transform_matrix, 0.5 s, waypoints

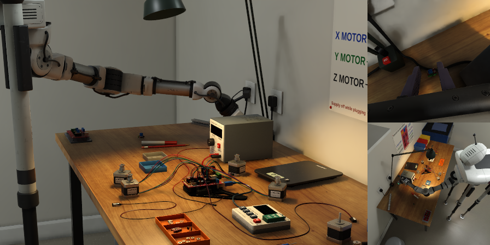R 972 -269 42, 54 -46 -71, -64 -77 1, 34. Base. Camera -682 -1603 548, 68 70 -21, 72 -70 0
matrix: 0.548 -0.639 0.540 0.972 -0.444 -0.769 -0.459 -0.269 0.709 0.011 -0.706 0.042; gripper: 0.034
base: 0.000 0.000 0.000

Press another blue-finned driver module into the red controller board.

matrix: 0.546 -0.638 0.543 0.974 -0.444 -0.770 -0.458 -0.272 0.710 0.010 -0.704 0.031; gripper: 0.000
